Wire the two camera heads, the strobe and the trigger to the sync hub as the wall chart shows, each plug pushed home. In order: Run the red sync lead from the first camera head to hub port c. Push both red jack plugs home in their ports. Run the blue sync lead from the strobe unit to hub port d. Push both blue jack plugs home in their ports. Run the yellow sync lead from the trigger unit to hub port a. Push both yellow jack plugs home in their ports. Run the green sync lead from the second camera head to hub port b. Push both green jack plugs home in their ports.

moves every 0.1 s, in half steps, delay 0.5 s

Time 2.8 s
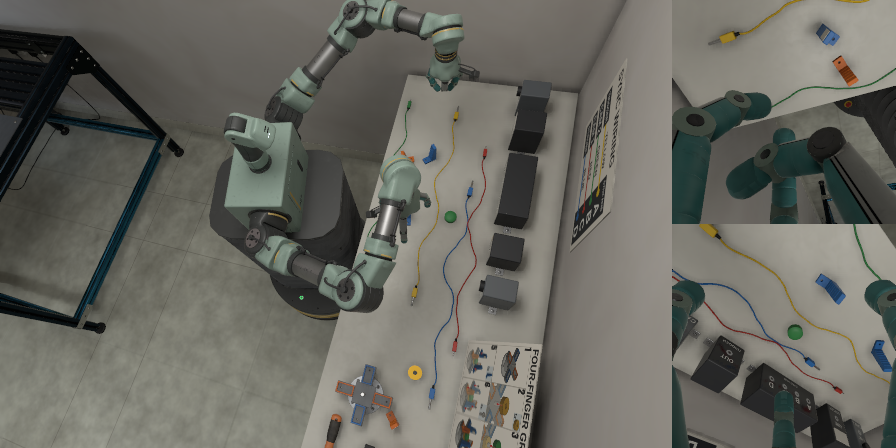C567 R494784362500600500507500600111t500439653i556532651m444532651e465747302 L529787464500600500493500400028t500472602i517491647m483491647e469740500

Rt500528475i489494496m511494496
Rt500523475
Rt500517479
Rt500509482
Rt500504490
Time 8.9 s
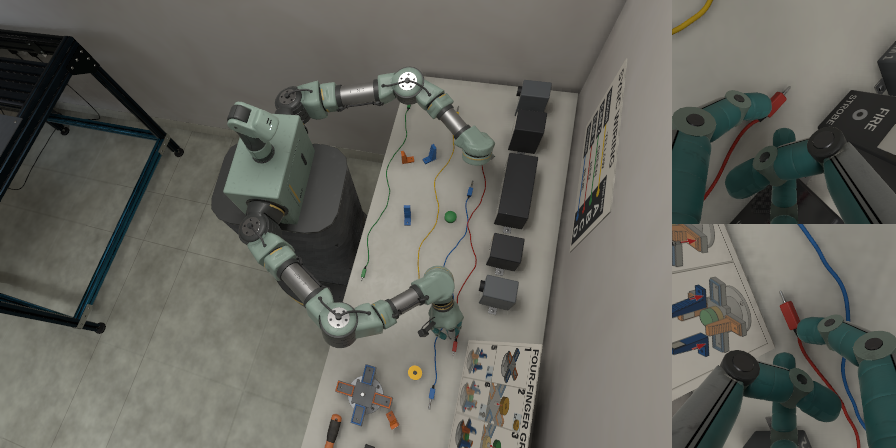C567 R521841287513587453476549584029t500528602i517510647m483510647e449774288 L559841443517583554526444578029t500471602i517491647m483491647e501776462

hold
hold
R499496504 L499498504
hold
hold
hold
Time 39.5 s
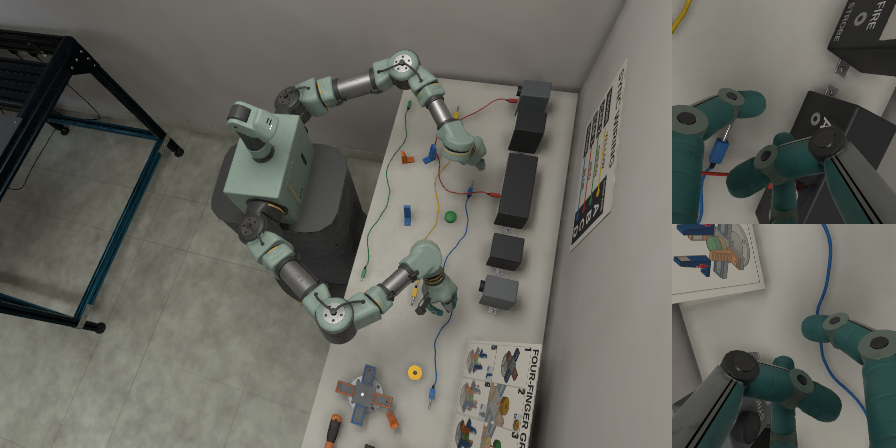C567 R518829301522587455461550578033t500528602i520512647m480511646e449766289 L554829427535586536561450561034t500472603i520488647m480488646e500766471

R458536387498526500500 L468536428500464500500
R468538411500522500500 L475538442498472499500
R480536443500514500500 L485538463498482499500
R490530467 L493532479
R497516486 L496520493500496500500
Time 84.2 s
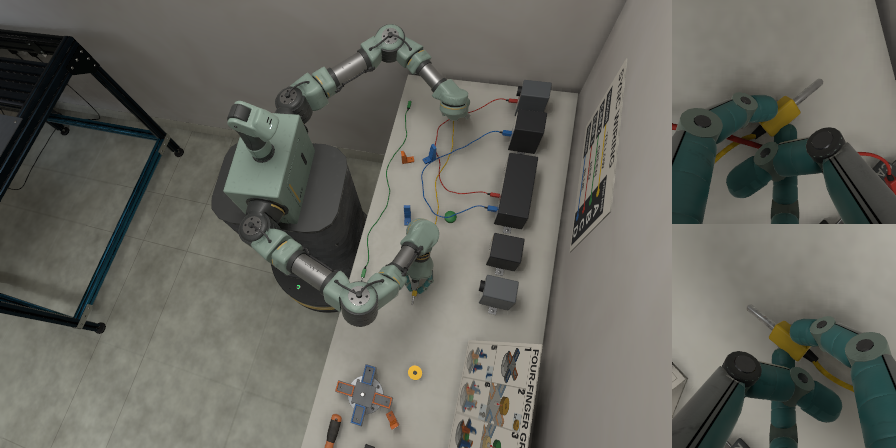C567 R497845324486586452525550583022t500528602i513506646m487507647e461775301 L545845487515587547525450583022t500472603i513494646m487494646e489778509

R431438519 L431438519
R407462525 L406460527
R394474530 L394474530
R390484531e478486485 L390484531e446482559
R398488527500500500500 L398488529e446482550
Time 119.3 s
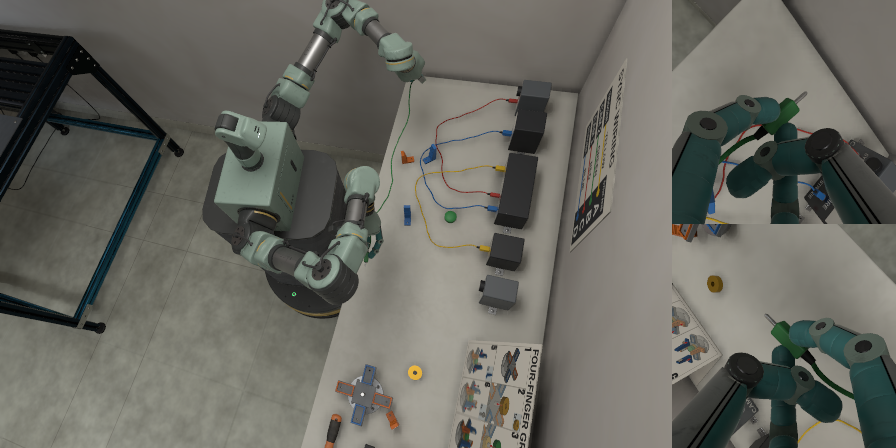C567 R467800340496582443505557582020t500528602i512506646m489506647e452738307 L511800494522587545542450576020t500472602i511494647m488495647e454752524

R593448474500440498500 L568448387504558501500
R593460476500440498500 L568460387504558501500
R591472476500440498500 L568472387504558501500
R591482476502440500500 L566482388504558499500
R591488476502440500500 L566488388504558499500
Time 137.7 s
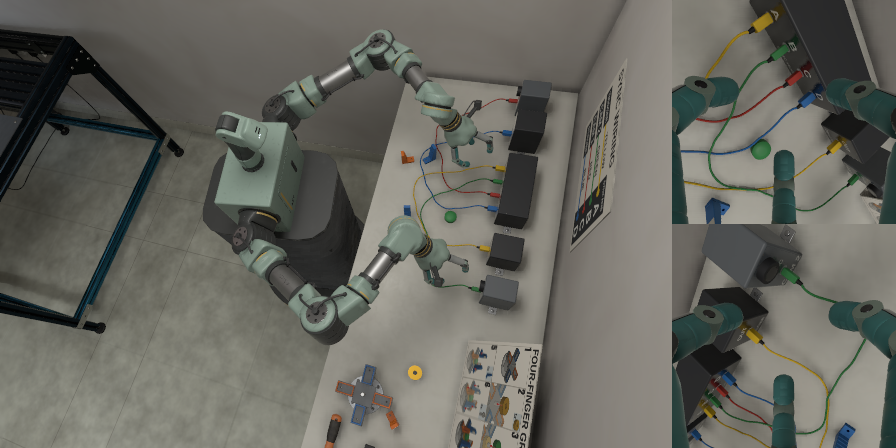C567 R521804330548586486417550524079t500454647i541524647m458524647e443751287 L548804420548586486583450475079t500547647i541476647m458476647e483760488

hold
hold
R498498500
hold
hold
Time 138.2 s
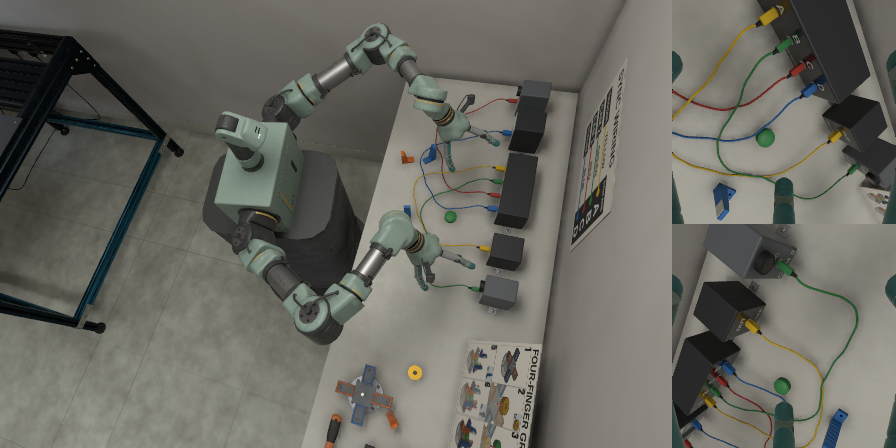C567 R518800331548587486417550525142t500418646i571541646m429541646e441748287 L544800421548587486583450475142t500582647i571459646m429459647e481758490

hold
hold
hold
hold
hold
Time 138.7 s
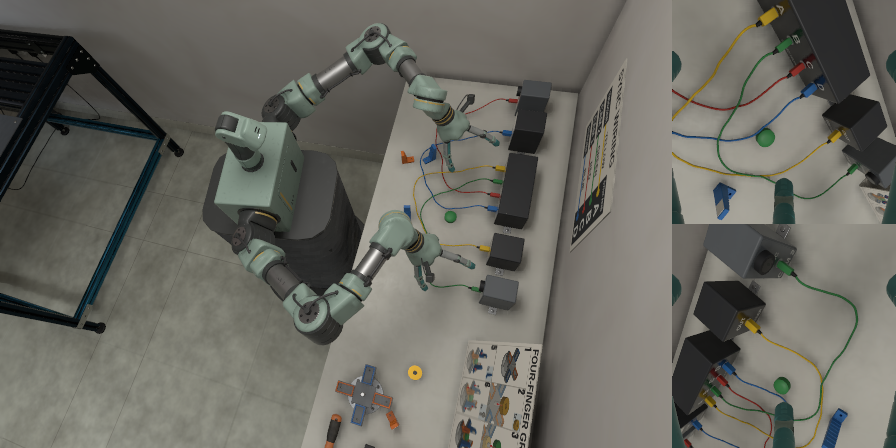C567 R517800331548587486417550525142t500418646i571541646m429541646e441748287 L544800421548587486583450475142t500582647i571459646m429459646e481758490

hold
hold
hold
hold
hold
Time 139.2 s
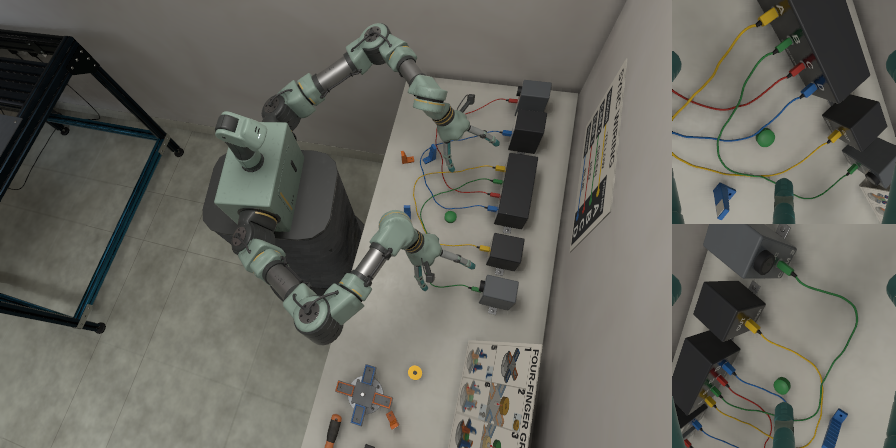C567 R517800331548587486417550525142t500418646i571541646m429541646e441748287 L544800421548587486583450475142t500582647i571459646m429459646e481758490

done
